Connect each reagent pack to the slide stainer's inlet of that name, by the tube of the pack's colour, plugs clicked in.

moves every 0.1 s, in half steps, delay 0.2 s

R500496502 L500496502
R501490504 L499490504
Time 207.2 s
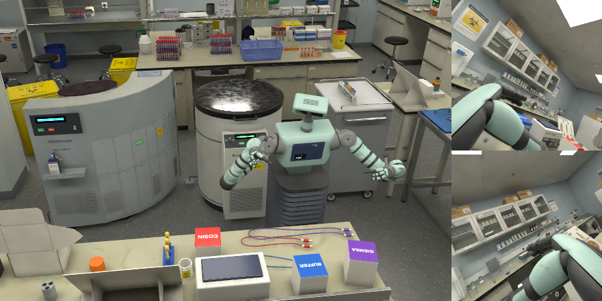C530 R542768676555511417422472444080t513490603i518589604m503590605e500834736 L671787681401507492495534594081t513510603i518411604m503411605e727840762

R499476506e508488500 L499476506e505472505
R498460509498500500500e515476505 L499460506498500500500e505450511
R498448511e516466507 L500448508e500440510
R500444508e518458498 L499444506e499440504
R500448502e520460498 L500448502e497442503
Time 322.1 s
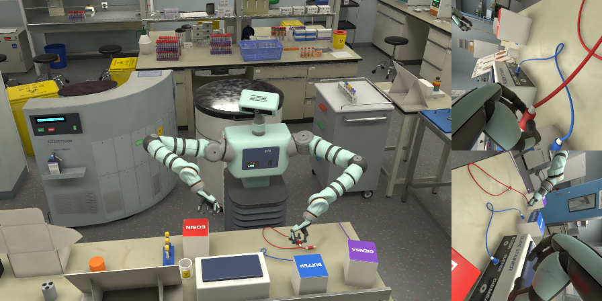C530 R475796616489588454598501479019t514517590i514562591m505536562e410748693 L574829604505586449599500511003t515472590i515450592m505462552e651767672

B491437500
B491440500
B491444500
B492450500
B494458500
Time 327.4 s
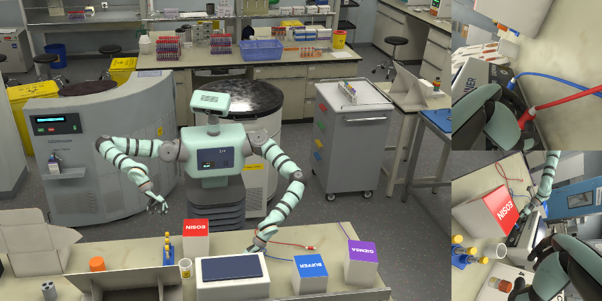C530 R422796617490588454598501479019t514517590i514562591m505536562e355749693 L523851591508593464598500520003t513472589i515451592m505462552e583783664

hold
hold
hold
L505496495
L505496493
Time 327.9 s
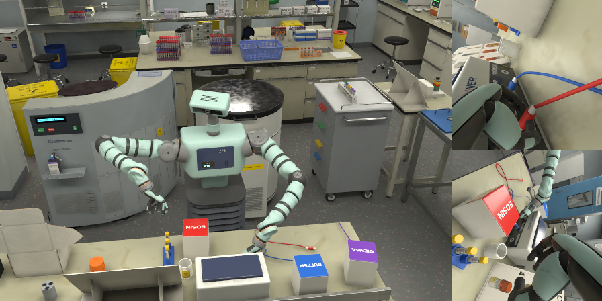C530 R422796617490588454598501479019t514517590i514562591m505536562e355749693 L522850590508593464598500520003t515472589i515451591m505462552e582783664

hold
hold
L507496494500504500500
L508494490500508500500
L508494488498508502500
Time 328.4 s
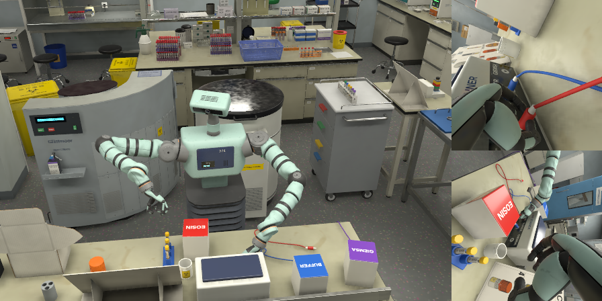C530 R422796617490588454598501479019t514517590i514562591m505536562e355749693 L522850590508593464598500520003t515472589i515451591m505462552e582784664

L509494486498508502500
L511494483500508500500
L510494481500508500500t501479488i505521485
L510496481500508500500
L509496486500508500500
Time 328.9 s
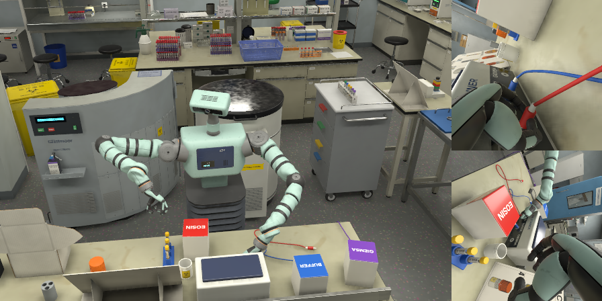C530 R422796618490588454598500479019t514517590i514562591m505536562e355750693 L522850588504593464599500511003t517472589i515451591m505462552e580787664

L509496486498504500500
L507496486
hold
L507496486
hold
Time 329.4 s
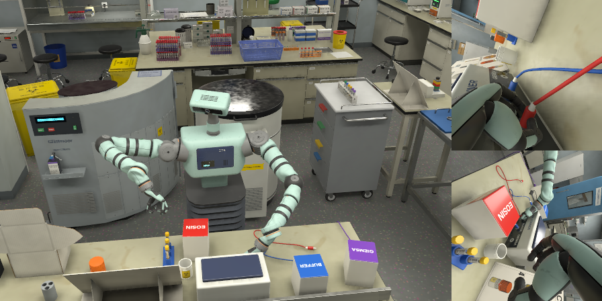C530 R422796618490588454598500479019t514517590i514562591m505536562e355750693 L523850587502593463600500505003t518472589i515450592m505462552e578789663

L506496490500492500500
L505496497500484500500
L504496501500482500500e512476499
L503496505500484500500
L503496505
L503496503500496502500
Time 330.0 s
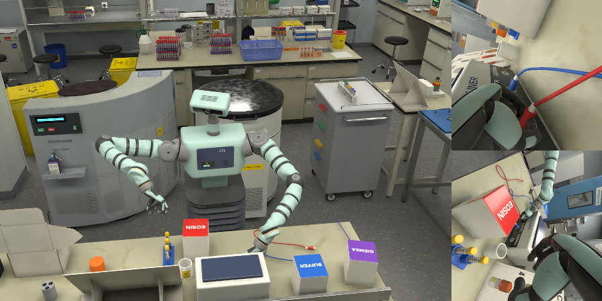C530 R422796617490588454598501479019t514517590i514562591m505536562e355750693 L523850588505593463599500513003t516472589i515450592m505462552e580786663

hold
hold
L502496502t503484491i504517488
L502496500t501494498i501507497
Lt500501500i500500501
Lt500501500i500499500
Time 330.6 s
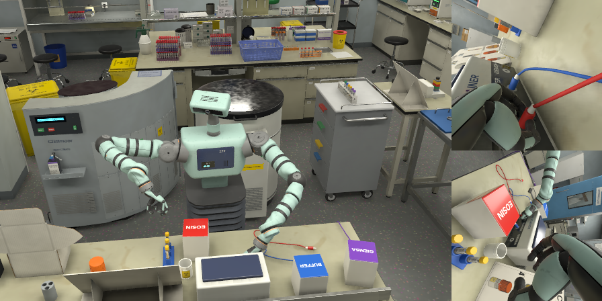C530 R422796617490588454598501479019t514517590i514562591m505536562e355749693 L523850588506593463598500517003t515472589i515450592m505462552e581784663

L502498500t500501500i500498500
L502494502t500502499i500498499
L510478518500496500500t499506500i499494499m500500502
L522462534500490498500t499511501i499489499m500503504
L542464540497480497500t499507501i499490498m500502507
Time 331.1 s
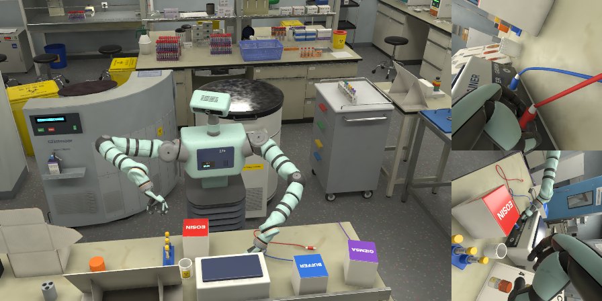C530 R422796617490588454598501479019t514517590i514562591m505536562e355749693 L523850588506593463598500518007t515474590i515447593m505462552e581784663

L557474543497470497500i499495499m500501506
L563486543497466497500i499500500m500499505
L564494541497466497500i500502501m500499503
L568498538497466497500m500499502
L567498536497466497500i500501500
